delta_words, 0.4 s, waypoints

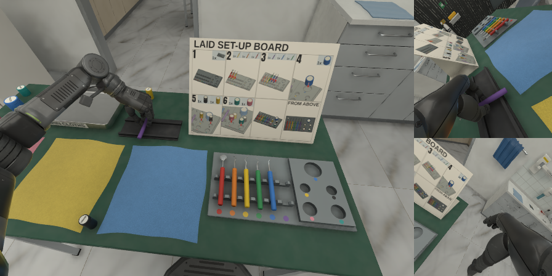R 491 252 270, 0 100 0, 10 0 100, 96, tips 15 -12 123, 21 106 124, 4 106 125, -13 107 122, -28 104 102. L -220 493 458, 0 100 0, -99 0 10, 1, tips 15 -35 124, 16 -57 125, 7 -44 67, -10 -40 59, -21 -40 54. Base. Head 6 49. Camera 517, 0 78 62, 100 1 0

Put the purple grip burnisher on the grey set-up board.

R right 0 tipaway 0 L up 9 close 1t501490496i501509497m500500497r500499497l500499497 B500500500 E501500
